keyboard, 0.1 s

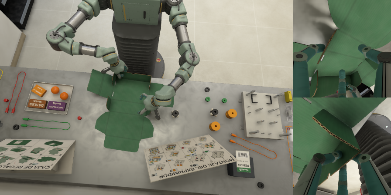R -133 1092 509, 21 98 -2, 10 0 100, 0, tips 0 -8 145, 6 6 145, -5 6 146. L 8 1074 282, -40 92 5, -57 -20 -80, 86, tips 0 51 147, 45 -26 146, -44 -25 147. Base. Camera 1149, 2 95 30, 100 -2 0

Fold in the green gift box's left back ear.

R> z17 L> a15 f3 w2 l2 x2
